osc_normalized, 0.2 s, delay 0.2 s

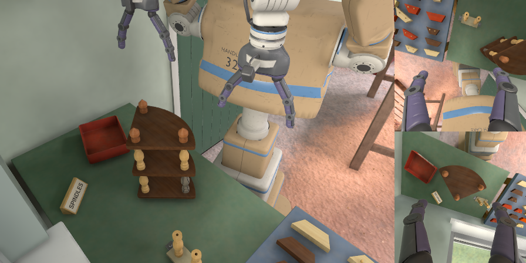R 351 -211 502, 0 0 -100, 0 100 0, 126, tips 0 -74 146, 0 74 147. L 399 91 450, 0 0 -100, 0 -100 0, 126, tips 0 75 146, 0 -74 147. Base. Camera 869 202 802, -67 -35 -66, -46 89 0

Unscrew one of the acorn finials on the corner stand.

[0.120, -0.011, -0.251, -0.001, 0.007, -0.561, -0.64, 0.000, 0.017, -0.004, 0.000, -0.023, -0.004, -0.088, -0.113, -0.181, -0.250, -0.017, 0.517, -0.64, 0.000, -0.017, 0.002, 0.000, 0.028, 0.003, 0.000, 0.000, 0.000]
